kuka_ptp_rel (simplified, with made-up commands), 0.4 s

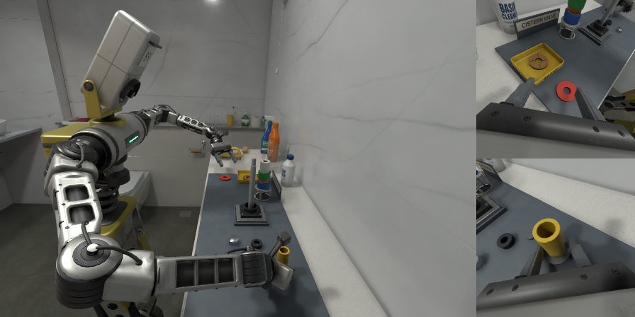R joints 61 58 -77 77 -59 35 -58, 579 -264 31, 51 60 -62, 76 -64 0, 49. L joints 71 90 -90 95 -37 46 -80, 435 387 88, 47 -63 -62, -80 -59 0, 80. Torso joints 475. Base. Camera 414 -752 539, 6 93 -35, 100 -5 4

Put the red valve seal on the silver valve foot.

R: GRIP(38.4)
L: PTP_REL {A1 -2.06, A2 -1.41, A3 -1.04, A4 -4.37, A5 3.52, A6 9.81, A7 -13.01}
